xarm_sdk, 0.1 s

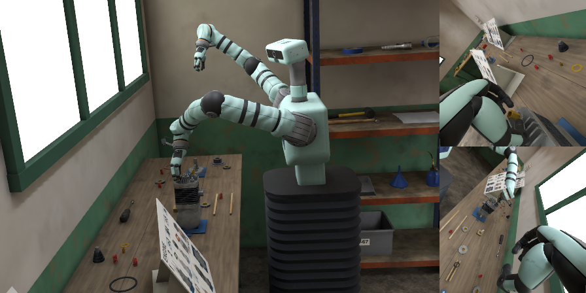R 441 -439 550, 9 -3 -100, 34 94 1, 12, tips 14 22 91, 14 57 92, 6 36 63. L 501 154 221, 0 -1 -100, -7 -100 0, 14, tips 14 -20 92, 14 -56 92, 6 -37 58. Base. Camera 192 1995 886, 7 -96 -28, -100 -5 -7
right.set_servo_cartesian([440.8, -439.4, 550.2, 179.7, 5.2, 160.1])
right.set_gripper_position(122)
right.move_thumb(14.4, 22.3, 90.8)
right.move_index(14.3, 56.7, 91.8)
right.move_middle(5.6, 36.3, 62.6)
left.set_servo_cartesian([500.8, 153.5, 220.8, 179.7, -0.2, -3.9])
left.set_gripper_position(152)
left.move_thumb(14.4, -19.7, 91.7)
left.move_index(14.3, -56.2, 91.6)
left.move_middle(5.7, -37.4, 58.3)
base.move(0.0, 0.0, 0.0)

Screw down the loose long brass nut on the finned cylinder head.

right.set_servo_cartesian([440.6, -439.1, 550.4, 179.7, 5.2, 160.1])
right.set_gripper_position(123)
right.move_thumb(14.7, 21.5, 90.4)
right.move_middle(5.7, 36.3, 61.8)
left.set_servo_cartesian([501.0, 152.6, 220.4, 179.8, -0.2, 20.1])
left.set_gripper_position(136)
left.move_thumb(14.8, -21.8, 90.7)
left.move_index(14.1, -56.2, 91.5)
left.move_middle(4.7, -36.4, 62.3)
base.move(0.0, -0.1, 0.0)
